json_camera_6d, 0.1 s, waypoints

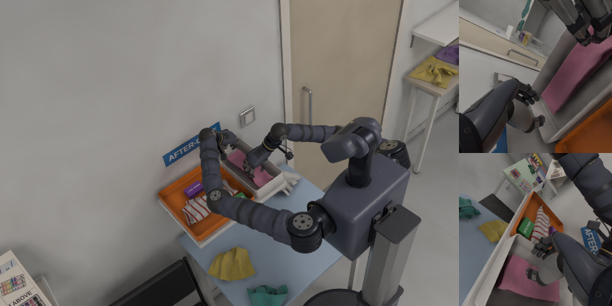R 118 80 1788, 2 55 83, -87 43 -26, 32, tips 15 23 124, 21 71 125, 4 71 125, -13 71 122, -27 73 109. L -6 -17 1907, -7 43 90, -85 45 -28, 32, tips 15 -23 124, 21 -70 125, 4 -70 125, -12 -71 121, -27 -73 109. Base. Camera 1763, -13 -69 -71
{"right": {"position": [0.118, 0.080, 1.788], "rotation": [0.500, 0.714, -0.490, -0.866, 0.428, -0.260], "gripper": 0.032, "thumb": [0.015, 0.023, 0.124], "index": [0.021, 0.071, 0.125], "middle": [0.004, 0.071, 0.125], "ring": [-0.013, 0.071, 0.122], "little": [-0.027, 0.073, 0.109]}, "left": {"position": [-0.006, -0.017, 1.907], "rotation": [0.524, 0.783, -0.334, -0.849, 0.448, -0.282], "gripper": 0.032, "thumb": [0.015, -0.023, 0.124], "index": [0.021, -0.070, 0.125], "middle": [0.004, -0.070, 0.125], "ring": [-0.012, -0.071, 0.121], "little": [-0.027, -0.073, 0.109]}, "base": [0.000, 0.000, 0.000]}

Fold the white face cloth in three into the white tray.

{"right": {"position": [0.117, 0.065, 1.775], "rotation": [0.499, 0.714, -0.491, -0.866, 0.426, -0.262], "gripper": 0.031, "thumb": [0.015, 0.023, 0.124], "index": [0.021, 0.070, 0.125], "middle": [0.004, 0.070, 0.125], "ring": [-0.013, 0.071, 0.122], "little": [-0.027, 0.073, 0.109]}, "left": {"position": [-0.007, -0.033, 1.893], "rotation": [0.524, 0.785, -0.330, -0.848, 0.449, -0.281], "gripper": 0.033, "thumb": [0.015, -0.024, 0.124], "index": [0.021, -0.070, 0.125], "middle": [0.004, -0.070, 0.125], "ring": [-0.012, -0.071, 0.121], "little": [-0.027, -0.073, 0.109]}, "base": [-0.001, 0.000, 0.000]}
